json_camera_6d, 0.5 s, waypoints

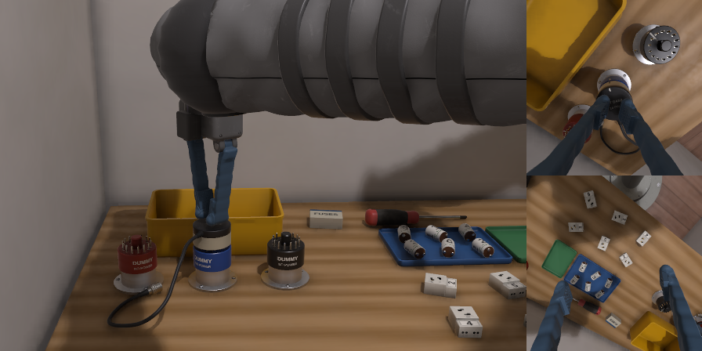R 331 -107 765, -1 95 31, -65 23 -72, 124. L -75 52 859, -1 95 31, 60 25 -76, 15. Camera 431, 1 -95 -31
{"right": {"position": [0.331, -0.107, 0.765], "rotation": [0.757, 0.214, -0.618, -0.654, 0.228, -0.721], "gripper": 0.124}, "left": {"position": [-0.075, 0.052, 0.859], "rotation": [0.801, -0.177, 0.572, 0.599, 0.254, -0.760], "gripper": 0.015}}

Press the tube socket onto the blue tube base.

{"right": {"position": [0.331, -0.107, 0.765], "rotation": [0.757, 0.214, -0.618, -0.654, 0.228, -0.721], "gripper": 0.124}, "left": {"position": [-0.075, 0.070, 0.865], "rotation": [0.801, -0.177, 0.572, 0.599, 0.254, -0.760], "gripper": 0.015}}
